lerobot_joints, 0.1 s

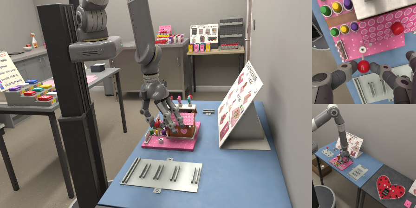R joints 49 46 1 125 1 7 -21, 344 -309 114, 4 -2 -100, 85 -53 5, 22, tips 0 -25 175, 30 95 176, 0 21 177, -30 95 176. Torso joints 987. Base. Camera 411 -1261 546, -6 94 -34, 100 4 -9
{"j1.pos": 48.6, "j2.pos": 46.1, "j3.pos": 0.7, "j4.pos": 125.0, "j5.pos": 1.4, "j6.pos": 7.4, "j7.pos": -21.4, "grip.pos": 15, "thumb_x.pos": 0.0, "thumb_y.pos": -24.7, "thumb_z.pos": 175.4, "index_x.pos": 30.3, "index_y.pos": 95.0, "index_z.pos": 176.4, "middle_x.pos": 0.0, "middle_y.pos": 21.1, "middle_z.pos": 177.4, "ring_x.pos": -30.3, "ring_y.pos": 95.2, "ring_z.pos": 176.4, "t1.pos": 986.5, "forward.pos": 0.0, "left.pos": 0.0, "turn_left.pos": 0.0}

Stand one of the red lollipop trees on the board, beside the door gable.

{"j1.pos": 48.1, "j2.pos": 46.0, "j3.pos": 0.6, "j4.pos": 125.1, "j5.pos": 1.6, "j6.pos": 7.2, "j7.pos": -21.1, "grip.pos": 5, "thumb_x.pos": 0.0, "thumb_y.pos": -15.8, "thumb_z.pos": 172.5, "index_x.pos": 30.3, "index_y.pos": 94.9, "index_z.pos": 176.4, "middle_x.pos": 0.0, "middle_y.pos": 7.4, "middle_z.pos": 172.6, "ring_x.pos": -30.3, "ring_y.pos": 95.2, "ring_z.pos": 176.5, "t1.pos": 986.5, "forward.pos": 0.0, "left.pos": 0.0, "turn_left.pos": 0.0}
